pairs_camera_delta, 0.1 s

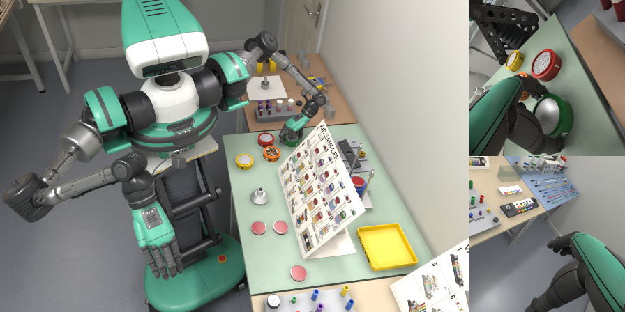R -156 216 870, -2 69 72, 50 63 -59, 96, tips 15 -12 123, 21 106 124, 4 106 125, -13 107 122, -28 104 102. L 258 -78 1699, 2 78 63, 95 -21 23, 68, tips 15 -5 125, 24 -89 126, 6 -88 125, -10 -40 64, -21 -39 58. Base. Camera 1188, 2 -69 -72

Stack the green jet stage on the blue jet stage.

R: position x=+0 y=+0 z=+0 | L: position x=+0 y=-4 z=-4 grip=-15 thumb thumb_x=+1 thumb_y=-13 thumb_z=+0 index index_x=-1 index_y=+7 index_z=+0 middle middle_x=+0 middle_y=+9 middle_z=-1 ring ring_x=+0 ring_y=+0 ring_z=-3 little little_x=+1 little_y=+0 little_z=-2
